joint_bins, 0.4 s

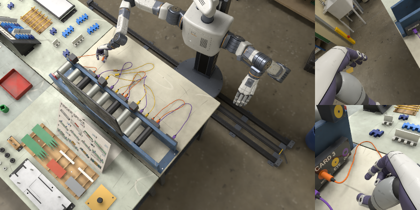R joints 111 89 -116 115 -142 74 -45, 525 -544 79, 60 4 -80, 5 -100 -1, 18, tips 15 24 125, 15 70 126, 6 43 73, -10 41 63, -22 40 59. L joints 129 66 -72 91 91 -110 26, 450 399 417, 0 0 -100, -100 0 0, 96, tips 15 12 123, 21 -106 124, 4 -106 125, -13 -107 122, -28 -104 102. Torso joints 573. Base. Camera 1215 407 1880, -31 -22 -93, -52 85 -3

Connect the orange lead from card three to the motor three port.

134 180 117 131 128 71 65 46 128 128 128 128 127 128 128 128 129 128 128 129 128 128 128 127 128 128 128 128 129 128 255 128 128 128 128 128 128 128 128 128 128 128 128 128 128 128 129 128 128 128
